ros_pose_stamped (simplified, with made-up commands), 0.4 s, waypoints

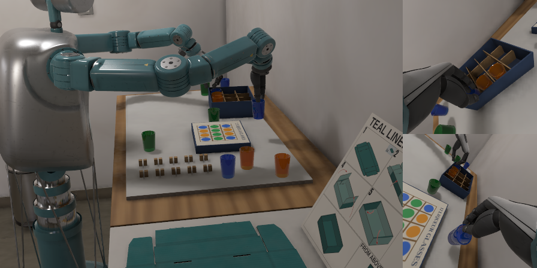R 643 -324 147, -2 -1 -100, 58 81 -2, 0, tips 15 40 124, 22 53 126, 5 53 125. L 650 71 100, 0 0 -100, -94 35 0, 14, tips 15 -32 124, 21 -61 125, 4 -61 125. Base. Camera -140 -1726 613, 36 87 -34, 92 -39 -3
right_pose: {position: {x: 0.6427, y: -0.3243, z: 0.1466}, orientation: {x: -0.305, y: -0.952, z: 0.008, w: 0.005}}
right_gripper: {position: 0.0000}
right_thumb: {thumb_x: 0.0151, thumb_y: 0.0405, thumb_z: 0.1240}
right_index: {index_x: 0.0216, index_y: 0.0526, index_z: 0.1256}
right_middle: {middle_x: 0.0047, middle_y: 0.0530, middle_z: 0.1247}
left_pose: {position: {x: 0.6499, y: 0.0715, z: 0.0998}, orientation: {x: -0.570, y: 0.822, z: 0.001, w: 0.000}}
left_gripper: {position: 0.0137}
left_thumb: {thumb_x: 0.0152, thumb_y: -0.0324, thumb_z: 0.1241}
left_index: {index_x: 0.0210, index_y: -0.0609, index_z: 0.1254}
left_middle: {middle_x: 0.0038, middle_y: -0.0613, middle_z: 0.1251}
base: {forward: 0.0000, left: 0.0000, turn_left: 0.000}

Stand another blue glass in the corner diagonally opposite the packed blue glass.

right_pose: {position: {x: 0.6427, y: -0.3242, z: 0.1468}, orientation: {x: -0.305, y: -0.952, z: 0.009, w: 0.005}}
right_thumb: {thumb_x: 0.0169, thumb_y: 0.0524, thumb_z: 0.1199}
right_index: {index_x: 0.0207, index_y: 0.0451, index_z: 0.1225}
right_middle: {middle_x: 0.0048, middle_y: 0.0498, middle_z: 0.1230}
left_pose: {position: {x: 0.6499, y: 0.0715, z: 0.1000}, orientation: {x: -0.570, y: 0.822, z: 0.001, w: 0.000}}
left_gripper: {position: 0.0140}
left_thumb: {thumb_x: 0.0154, thumb_y: -0.0328, thumb_z: 0.1241}
left_index: {index_x: 0.0210, index_y: -0.0607, index_z: 0.1254}
left_middle: {middle_x: 0.0038, middle_y: -0.0614, middle_z: 0.1250}
base: {forward: 0.0100, left: 0.0261, turn_left: 0.096}
